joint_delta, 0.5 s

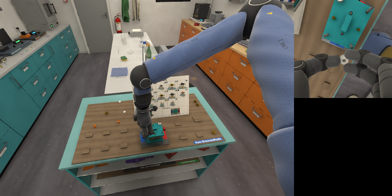R joints 107 20 -115 129 -66 -1 -10, 542 -12 149, 2 1 -100, -90 -43 -2, 6, tips 0 -16 158, 15 12 160, -15 12 160. Torso joints 778. Base. Head -4 42. Camera 140 -10 760, 74 -5 -67, -6 -100 0

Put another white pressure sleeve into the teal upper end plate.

R499509492522501495454497t500502499i500499500m500499500 B500500500 E499500
